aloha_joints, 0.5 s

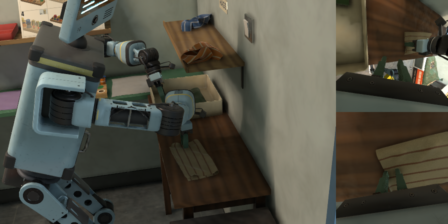R joints 98 4 -98 80 -105 78 72, 463 45 14, 1 0 -100, 13 -99 0, 20. L joints 69 71 -54 130 -97 62 45, 410 227 139, 21 -49 -85, -17 -87 46, 31. Torso joints 433. Base. Camera 252 -1578 994, 8 89 -45, 99 -13 -8
[1.204, 1.240, -0.945, 2.264, -1.700, 1.076, 0.793, 0.28, 1.705, 0.067, -1.712, 1.401, -1.835, 1.366, 1.250, 0.18, 0.433, 0.000, 0.000, 0.000]

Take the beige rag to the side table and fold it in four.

[1.205, 1.239, -0.945, 2.263, -1.700, 1.078, 0.794, 0.28, 1.703, 0.079, -1.716, 1.408, -1.839, 1.363, 1.252, 0.07, 0.432, 0.000, 0.000, 0.000]
